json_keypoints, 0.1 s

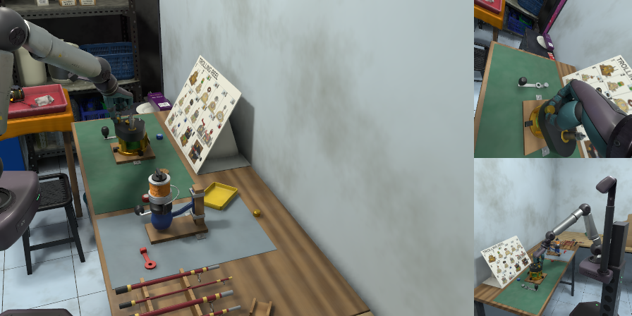R 324 438 128, 1 1 -100, 27 96 1, 6, tips 14 32 124, 16 62 126, 6 44 69, -10 41 63, -21 41 57. Base. Camera 639 -1054 794, 5 88 -48, 100 -5 3
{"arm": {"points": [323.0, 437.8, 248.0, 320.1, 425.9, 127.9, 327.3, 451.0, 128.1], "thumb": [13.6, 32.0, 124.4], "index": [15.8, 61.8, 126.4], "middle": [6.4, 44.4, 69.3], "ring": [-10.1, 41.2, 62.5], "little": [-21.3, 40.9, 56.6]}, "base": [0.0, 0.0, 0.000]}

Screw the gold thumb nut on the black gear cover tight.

{"arm": {"points": [323.0, 437.5, 248.3, 320.3, 425.9, 128.2, 327.3, 450.3, 128.4], "thumb": [16.6, 29.5, 124.4], "index": [14.9, 63.2, 126.5], "middle": [6.4, 44.3, 68.5], "ring": [-10.1, 41.2, 62.2], "little": [-21.2, 40.9, 56.2]}}
